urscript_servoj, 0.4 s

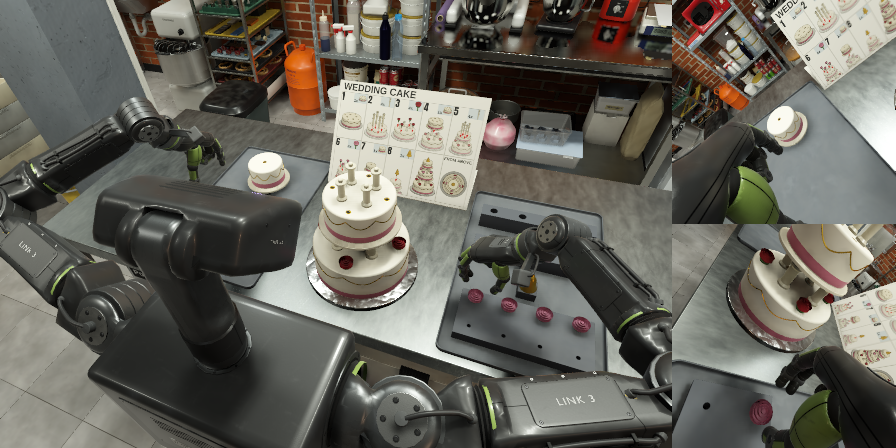R joints 106 69 -112 101 122 -56 -51, 452 -278 97, 1 0 -100, 33 94 0, 44, tips 15 17 124, 24 76 125, 6 77 126, -10 40 66, -21 39 60. L joints 142 78 -120 116 86 -75 38, 439 353 245, -1 0 -100, -100 0 1, 57, tips 15 2 124, 15 -96 126, 6 -44 74, -10 -40 66, -22 -39 59. Torso joints 444. Base. Camera -148 -251 826, 64 32 -70, 38 -92 -7
servoj([1.8478, 1.2103, -1.9493, 1.7586, 2.1319, -0.9694, -0.8909]) # right
rq_move(138) # right
set_thumb([0.015, 0.017, 0.124]) # right
set_index([0.024, 0.076, 0.125]) # right
set_middle([0.006, 0.077, 0.126]) # right
set_ring([-0.010, 0.040, 0.066]) # right
set_little([-0.021, 0.039, 0.060]) # right
servoj([2.4858, 1.3602, -2.1008, 2.0254, 1.5080, -1.3110, 0.6640]) # left
rq_move(103) # left
set_thumb([0.015, 0.002, 0.124]) # left
set_index([0.015, -0.096, 0.126]) # left
set_middle([0.006, -0.044, 0.074]) # left
set_ring([-0.010, -0.040, 0.066]) # left
set_little([-0.022, -0.039, 0.059]) # left
set_torso([0.444])
set_base([0.000, 0.000, 0.0000])

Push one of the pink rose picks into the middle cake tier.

servoj([1.8397, 1.2079, -1.9496, 1.7609, 2.1282, -0.9600, -0.8924]) # right
set_index([0.024, 0.076, 0.126]) # right
set_little([-0.021, 0.040, 0.059]) # right
set_thumb([0.016, 0.002, 0.124]) # left
set_little([-0.021, -0.039, 0.059]) # left
set_base([0.000, 0.000, 0.0001])
